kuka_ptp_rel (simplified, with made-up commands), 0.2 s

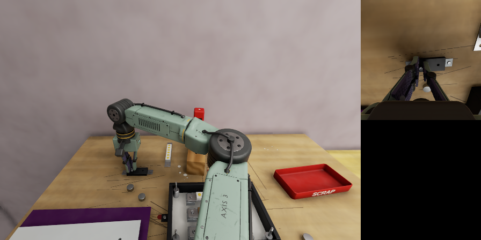R joints 26 102 -87 89 102 -93 68, 747 187 29, 0 0 -100, -7 -100 0, 8. Torso joints 617. Base. Camera 247 -1 514, 88 -1 -48, -1 -100 0

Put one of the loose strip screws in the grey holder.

PTP_REL {A1 0.01, A2 -0.14, A3 -0.08, A4 0.06, A5 -0.14, A6 0.11, A7 0.02}
GRIP(18.1)
